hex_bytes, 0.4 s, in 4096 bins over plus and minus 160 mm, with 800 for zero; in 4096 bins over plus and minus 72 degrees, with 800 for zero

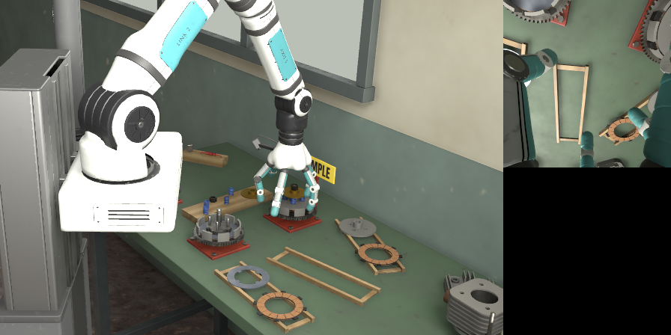R 114 754 1585, 0 100 0, 100 0 1, 112, tips 0 -64 147, 113 -37 129, 37 52 147, -38 52 146, -113 -37 129. Base. Camera 904, 1 39 92, 100 -4 0

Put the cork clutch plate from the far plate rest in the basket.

76BC7E81280780576249E800800800800800800800800800800800800800800800800800800
